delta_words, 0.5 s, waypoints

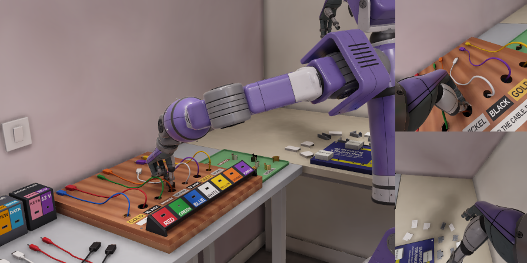R 520 208 1940, 9 88 -47, -22 47 85, 96, tips 15 -12 123, 21 106 124, 4 106 125, -13 107 122. L -119 581 1380, 17 98 -2, 71 -14 -69, 0, tips 15 -38 124, 17 -52 126, 6 -44 66, -10 -42 59. Base. Camera 645, -1 29 96, 100 5 0

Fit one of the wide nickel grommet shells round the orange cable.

R right 0t500500500 L down 1 near 2 tipright 1t501494498i501506498m500500500r500500500 B500500500
